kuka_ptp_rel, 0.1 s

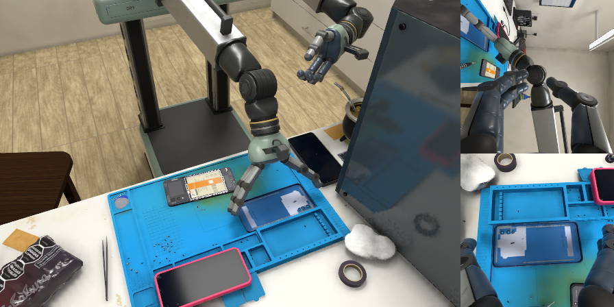R joints -10 78 245 -12 -43 107, 834 -65 35, 59 -4 -81, -2 -100 4, 126, tips 0 -99 128, 12 99 131, -12 99 131. L joints 14 74 104 94 -75 74, 662 78 232, 50 -87 0, 1 0 100, 28, tips 0 23 145, 12 -22 147, -12 -22 147. Torso joints 624. Camera 1240 -338 660, -65 26 -71, 38 93 0

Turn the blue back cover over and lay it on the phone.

L: GRIP(28.1)
